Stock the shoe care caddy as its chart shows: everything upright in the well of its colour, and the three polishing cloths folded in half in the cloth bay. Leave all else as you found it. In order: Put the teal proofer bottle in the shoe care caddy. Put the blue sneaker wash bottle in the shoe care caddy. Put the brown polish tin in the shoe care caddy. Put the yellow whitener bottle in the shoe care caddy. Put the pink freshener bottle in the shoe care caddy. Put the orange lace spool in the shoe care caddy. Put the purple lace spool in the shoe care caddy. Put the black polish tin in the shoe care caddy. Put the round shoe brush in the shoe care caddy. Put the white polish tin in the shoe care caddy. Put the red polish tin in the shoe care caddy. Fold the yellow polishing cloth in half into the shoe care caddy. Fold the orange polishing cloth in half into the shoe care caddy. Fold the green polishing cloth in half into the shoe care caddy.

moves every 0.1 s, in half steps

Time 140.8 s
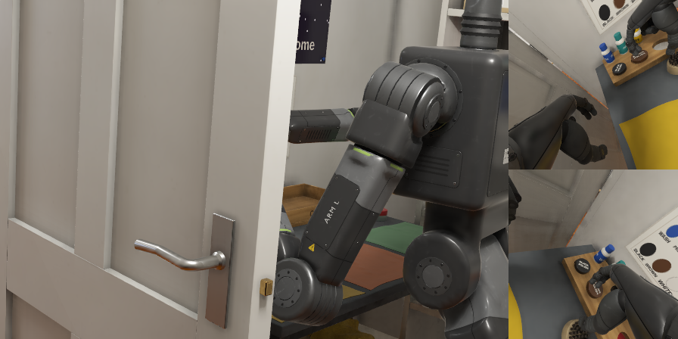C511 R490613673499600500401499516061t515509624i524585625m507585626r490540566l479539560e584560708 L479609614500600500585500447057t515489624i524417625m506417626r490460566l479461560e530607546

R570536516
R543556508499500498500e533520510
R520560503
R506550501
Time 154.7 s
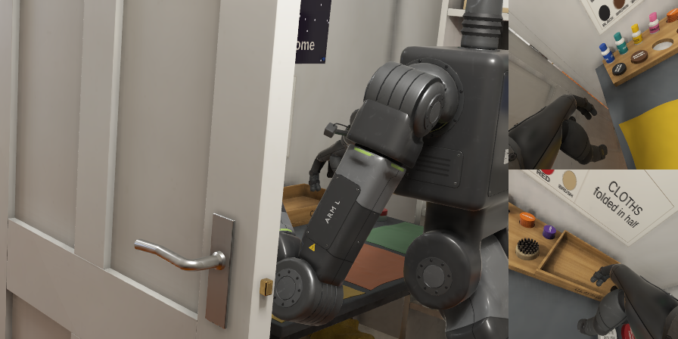C511 R558612745500600500443500582072t515503624i523591626m506591625r490540566l478539560e630600689 L479609614500600500585500447057t515489624i524417625m506417626r490460566l479461560e530607546

R591502540500524500500
R590504537500524500500
R586514536500522500500
R563534527500516498500
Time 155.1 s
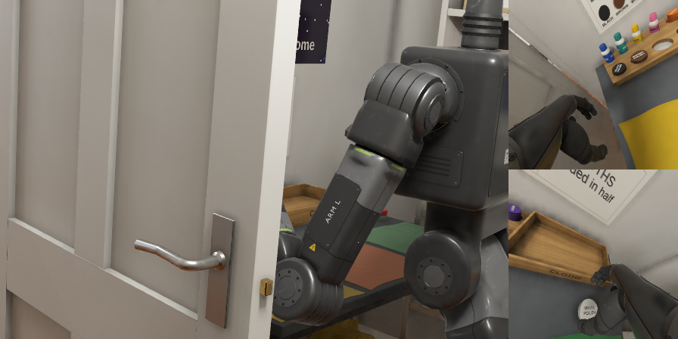C511 R575613753499600500457500590072t515503624i523591626m506591625r490540566l478539560e640601687 L480609614500600500585500447057t515489624i524417625m506417626r490460566l479461560e530607546

R539554517
R517562506
R504554501
R499540498
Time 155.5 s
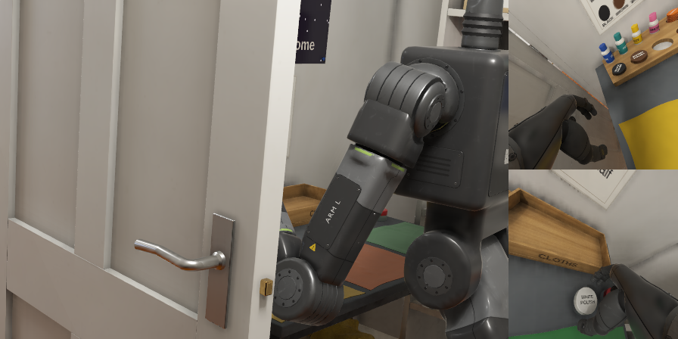C511 R581624755500600500460500592072t515503624i523591626m506591625r490540566l478539560e644602683 L480609614500600500585500447057t515489624i524417625m506417626r490460566l479461560e530607546

R499528498
R498512500
R498504500500502500500
hold
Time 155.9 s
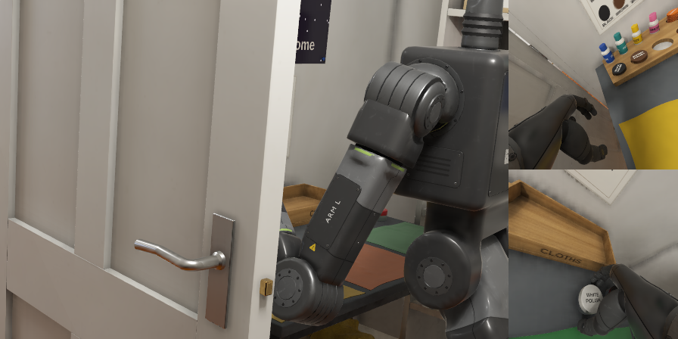C511 R581628755500600500460500592072t515503624i523591626m506591625r490540566l478539560e644603681 L480609614500600500585500447057t515489624i524417625m506417626r490460566l479461560e530607546

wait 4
R498498500
hold
hold
hold
Rt500505500i500496500m500495500
hold
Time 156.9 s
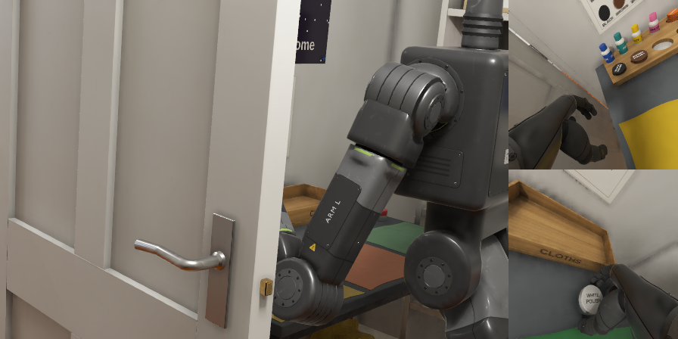C511 R581628755500600500461500592069t515505624i523589626m506589625r490540566l478539560e644603681 L480609614500600500585500447057t515489624i524417625m506417626r490460566l479461560e530607546

Rt500505500i500496500m500495500
Rt500505500i500496500m500495500
Rt500504500i500496500m500495500
Rt500504500i500496500m500495500
